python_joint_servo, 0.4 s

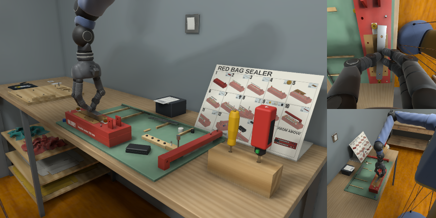R joints 86 18 -115 116 -68 -16 2, 545 12 128, 0 0 -100, -100 -8 0, 0, tips 0 -12 176, 15 10 178, -15 11 178. Torso joints 900. Camera 260 -917 406, 54 79 -30, 82 -57 0
arm.servo_j([1.494, 0.313, -2.002, 2.031, -1.188, -0.271, 0.031])
arm.gripper.move(0.000)
arm.move_thumb(0.000, -0.012, 0.176)
arm.move_index(0.015, 0.010, 0.178)
arm.move_middle(-0.015, 0.011, 0.178)
torso.move(0.900)

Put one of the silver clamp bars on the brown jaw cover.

arm.servo_j([1.476, 0.309, -2.022, 2.035, -1.171, -0.298, -0.069])
arm.move_thumb(0.000, -0.008, 0.175)
arm.move_index(0.015, 0.006, 0.177)
arm.move_middle(-0.015, 0.007, 0.176)
